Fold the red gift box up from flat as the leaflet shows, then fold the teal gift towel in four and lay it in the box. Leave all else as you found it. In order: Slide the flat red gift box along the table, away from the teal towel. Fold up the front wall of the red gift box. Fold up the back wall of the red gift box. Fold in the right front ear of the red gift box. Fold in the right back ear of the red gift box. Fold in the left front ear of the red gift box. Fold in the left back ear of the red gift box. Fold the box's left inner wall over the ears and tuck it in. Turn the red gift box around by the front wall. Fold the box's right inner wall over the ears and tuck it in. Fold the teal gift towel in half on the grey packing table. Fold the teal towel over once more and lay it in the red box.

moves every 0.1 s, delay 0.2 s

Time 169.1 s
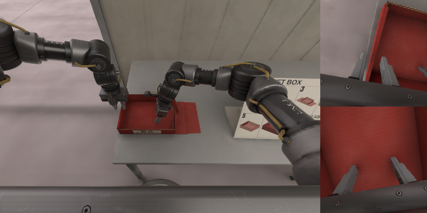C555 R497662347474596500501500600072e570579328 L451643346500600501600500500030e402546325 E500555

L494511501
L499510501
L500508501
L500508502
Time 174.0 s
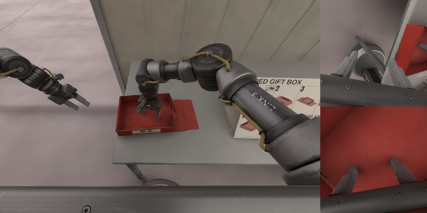C555 R488663347499600495404500527071e537564326 L406641347542591500591458499066e359550293 E500555

R493510498504477500500
R493509498503478500500
R494509498503478500500
R494509498503478500500e497505499
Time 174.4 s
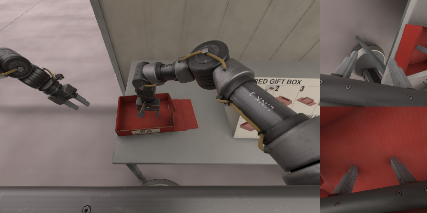C555 R487663347500600501400500501072e535562326 L406641347542591500591458499066e359550293 E500555

R494509498503478501500e499504500
R495509498502478501500e500506500
R495509498503478501500e502507500
R495509499503478501500
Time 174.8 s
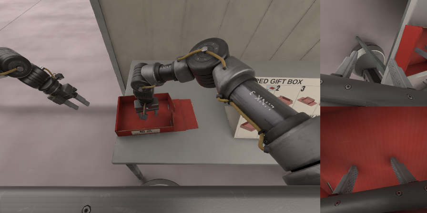C555 R485662347499600505403500475072e534561326 L406640347542591500591458499066e359550293 E500555

R495509498503478501500
R495509498502478501500e502505500
R495509498502478501500e507509500
R495509499502478502500e509511501
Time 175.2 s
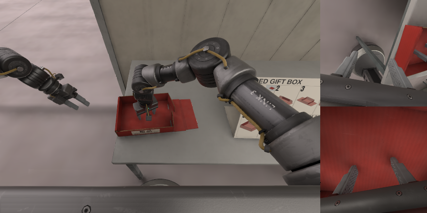C555 R483662347495600508413500451072e536561326 L406641347542591500591458499066e359550293 E500555

R495509499502478502500e508512501
R495509499502478502500
R495509499502478502500
R495509499502478502500
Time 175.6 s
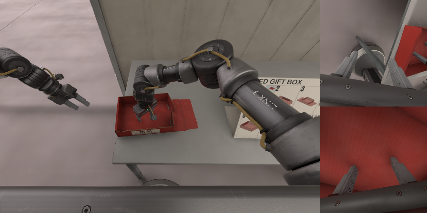C555 R481662347491599509426500432071e538562327 L406641347542591500591458499066e359550293 E500555

R495509499501478502500
R495509498501478501500
R495509499501478501500
R495509499501478501500
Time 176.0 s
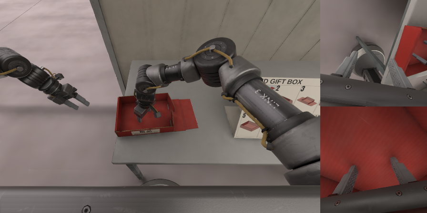C555 R479662347486599508449500414071e539561327 L406640347542591500591458499066e359550293 E500555

R495509499501478501500e500506499
R495509499501478501500e499509499
R495509499500478501500e498508498
R496509499500478501500e496505498
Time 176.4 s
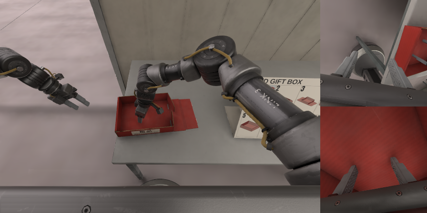C555 R478662346483598505473500404072e539561327 L406641347542591500591458499066e359550293 E500555

R496509499500480500500e495506497
R497509499500486500500e497507498
R497509499
hold
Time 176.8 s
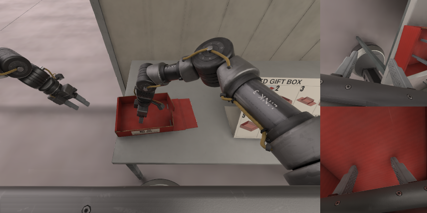C555 R476662347482598501495500400072e538561327 L406641347542591500591458499066e359550293 E500555

hold
R499509499500498501500
hold
hold
R499488498500499500488
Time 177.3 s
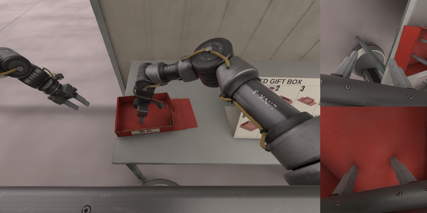C555 R476662346482598500498500400072e538561327 L406641347542591500591458499066e359550293 E500555

R498467495500498499473
R496450486501496493500
R495450473501494487470
R491467459501494487500
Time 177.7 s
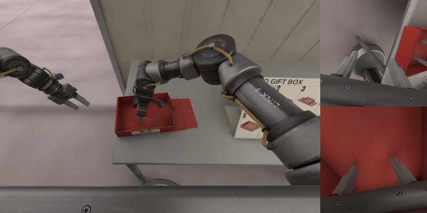C555 R476657345482598500499500400070e539557326 L406641346542591500591458499066e360550292 E500555

R488486452500495491495
R488499448499495494500
R489502451499495496500
R493512468
